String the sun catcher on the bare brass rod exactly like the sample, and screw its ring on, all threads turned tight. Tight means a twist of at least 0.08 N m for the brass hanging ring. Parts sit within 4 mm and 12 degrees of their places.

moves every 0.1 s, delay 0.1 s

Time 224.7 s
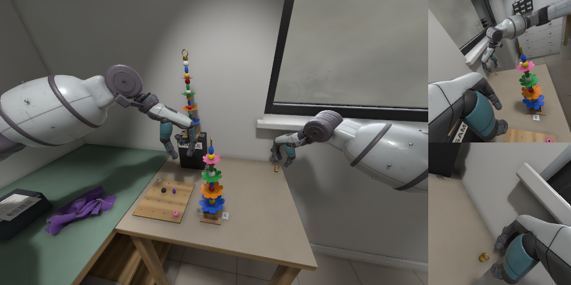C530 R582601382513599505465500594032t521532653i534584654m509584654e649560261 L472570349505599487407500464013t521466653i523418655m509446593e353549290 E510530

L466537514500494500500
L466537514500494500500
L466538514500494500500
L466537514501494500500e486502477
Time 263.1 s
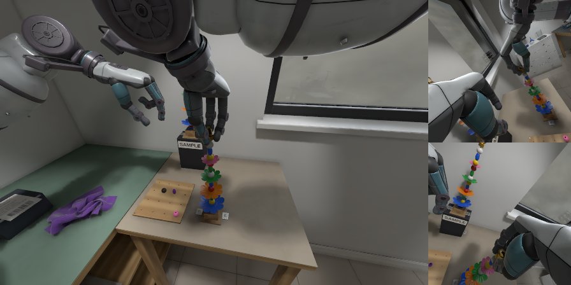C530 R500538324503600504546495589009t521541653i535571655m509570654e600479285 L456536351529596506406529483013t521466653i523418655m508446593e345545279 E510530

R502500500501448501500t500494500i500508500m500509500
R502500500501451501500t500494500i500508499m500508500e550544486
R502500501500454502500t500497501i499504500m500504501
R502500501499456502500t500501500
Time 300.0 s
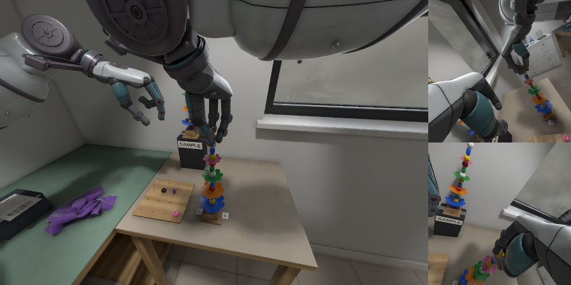C530 R500539323503600504560495580002t514548651i534569654m509572654e596479288 L456536350528596505406529483013t521466653i523418655m508446593e345545279 E510530

hold
hold
hold
hold
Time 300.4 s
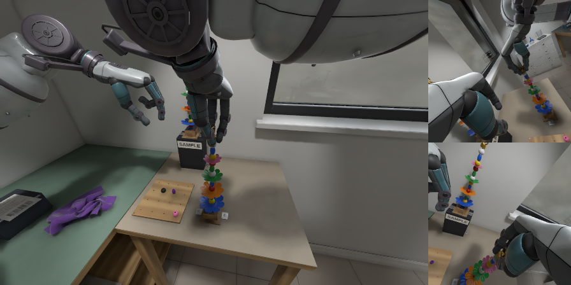C530 R501539323502600504549495587002t515548651i534570654m508571654e601481287 L456536350528596506406529483013t521466653i523418655m508446593e345545279 E510530

R497499501500506500500
R494499503500512500500
R494499503500514499500
R502500498500495500500
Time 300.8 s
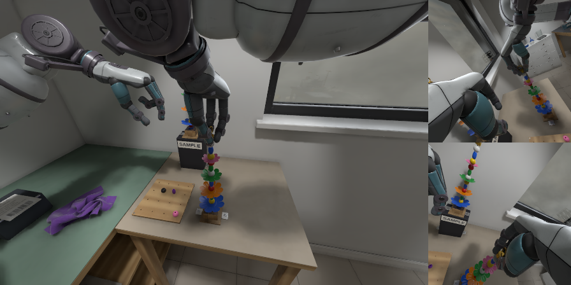C530 R499539324503600504558495581001t514548651i534569654m508571654e597480288 L456536351528596505406529483013t521466653i523418655m508446593e345545279 E510530

R504500497
hold
hold
hold
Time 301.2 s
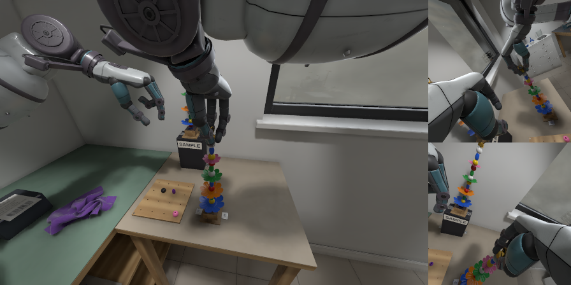C530 R500539323502600504552495585001t515548651i534570654m508571654e598481288 L456536351528596506406529483013t521466653i523418655m508446593e344545279 E510530

hold
hold
hold
hold
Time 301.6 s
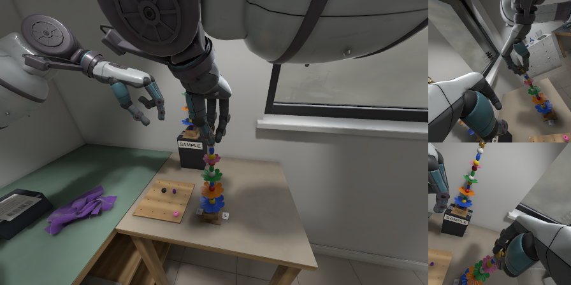C530 R500539323502600504552495585001t515548651i534570654m508571654e599481288 L456536351528596505406529483013t521466653i523418655m508446593e345545279 E510530

hold
R498499502500503499500
R496499502500506499500
R497499502500507499500
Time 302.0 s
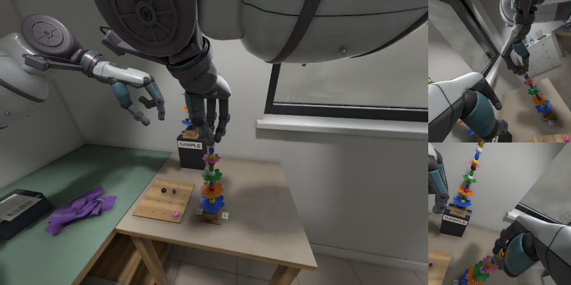C530 R499539324503600504555495583001t515548651i534570654m508571654e597481289 L456536351528596505406529483013t521466653i523418655m508446593e345545279 E510530

R499499501500507500500
hold
hold
hold
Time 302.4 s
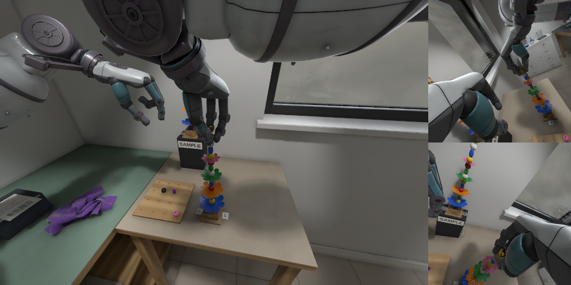C530 R499539324503600504560495580001t514549651i534569653m508571654e595480289 L456536351528596505406529483013t521466653i523418655m508446593e345545279 E510530

hold
Rt505509498i499496499m500494498
Rt499500500i500499500m500499500
Rt500499500i500501500m500501500
hold
Rt501499500i500502500m500500499
Rt501499500i500502500m500500499
Rt502494500i500506500m500504499
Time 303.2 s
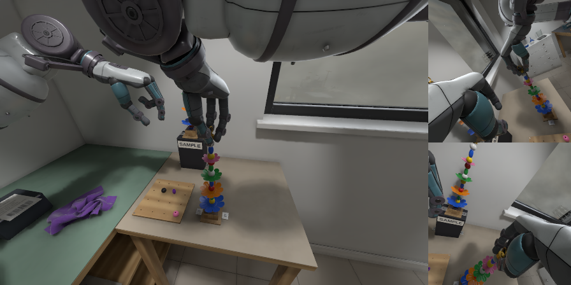C530 R499538324503600504560495580006t513546652i535571654m508574655e595480289 L456536351528596505406529483013t521466653i523418655m508446593e345545279 E510530

Rt505490501i500511500m501509500
Rt506487501i500515500m501513500
Rt505490501i499509501m501508500
Rt503494501
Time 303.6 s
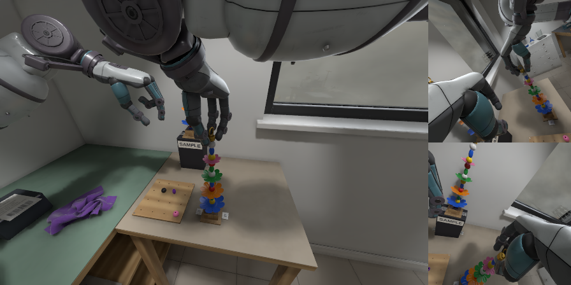C530 R499538324503600504560495580029t518535652i535585654m509585654e595480289 L456536351528596505406529483013t521466653i523418655m508446593e345545279 E510530

hold
Rt501499500i499499500
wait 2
R500499500
R500498500e500497498
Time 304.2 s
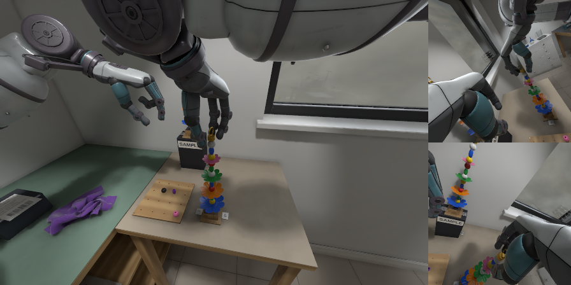C530 R499538324503600504560495580034t521531653i533585655m509586654e595480289 L456536351528596505406529483013t521466653i523418655m508446593e345545279 E510530

R500497500e499495497
R500492500
R500484500
R502477500
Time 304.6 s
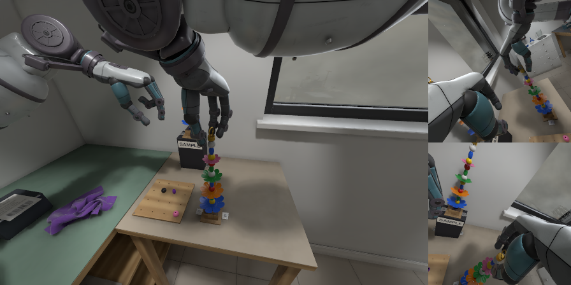C530 R499537324503600504560495579034t521531653i533585655m509586654e595478288 L456536351528596505406529483013t521466653i523418655m508446593e345545279 E510530

R505474501500499500500
R515479503499494500500
R528489505498488500500e538507484
R539495507498485501500
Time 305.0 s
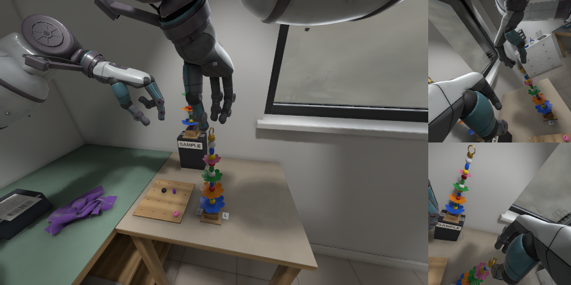C530 R504526325503600503555495583034t521531653i533585655m509586654e604477283 L456536351529596506406529483013t521466653i523418655m508446593e345545279 E510530

R544497508499483501500
R544497508499483501500
R541497507498484501500e550526474
R535498506498486501500e540522476
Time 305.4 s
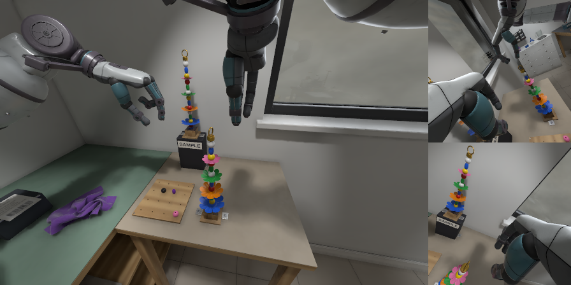C530 R519525328502600502536498593034t521531653i533585655m509586654e620485275 L456536351529596506406529483013t521466653i523418655m508446593e345545279 E510530

R525498505499490501500e528516482
R515499503500494501500
hold
hold
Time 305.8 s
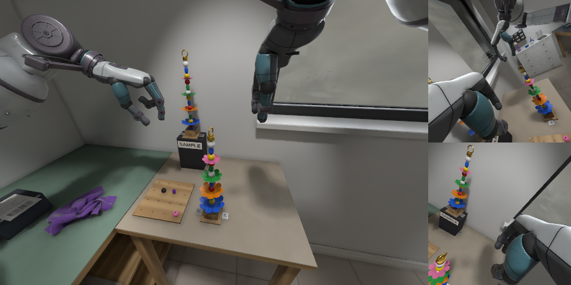C530 R531524330500600500521500598034t521531653i533585655m509586654e633493267 L456536351528596506406529483013t521466653i523418655m508446593e345545279 E510530

hold
hold
hold
hold
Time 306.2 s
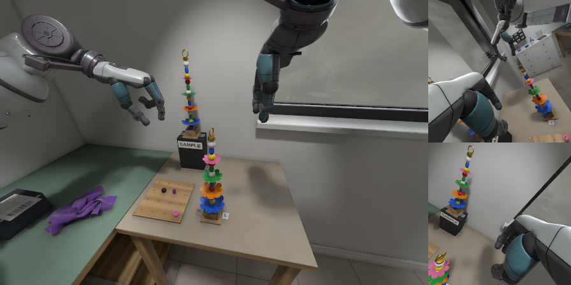C530 R531524330500600500520500598034t521531653i533585655m509586654e634493267 L456536351528596505406529483013t521466653i523418655m508446593e345545279 E510530

hold
hold
hold
hold
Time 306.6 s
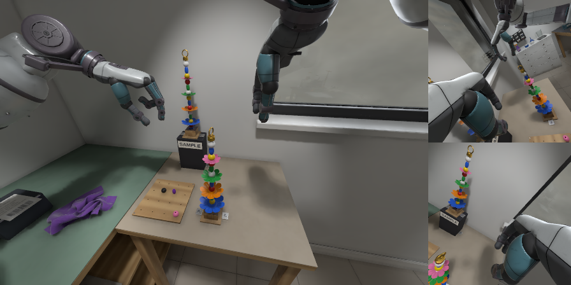C530 R531524330500600500520500598034t521531653i533585655m509586654e634493267 L456536351528596505406529483013t521466653i523418655m508446593e345545279 E510530

hold
hold
hold
hold
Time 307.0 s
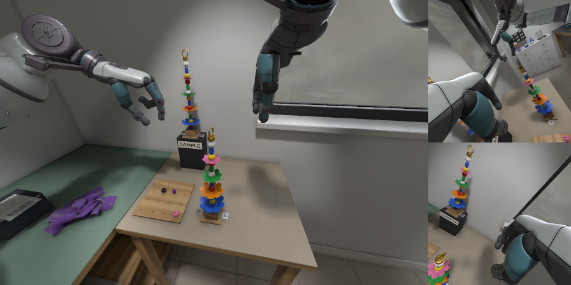C530 R531524330500600500521500598034t521531653i533585655m509586654e634493267 L456536351528596505406529483013t521466653i523418655m508446593e345545279 E510530

done
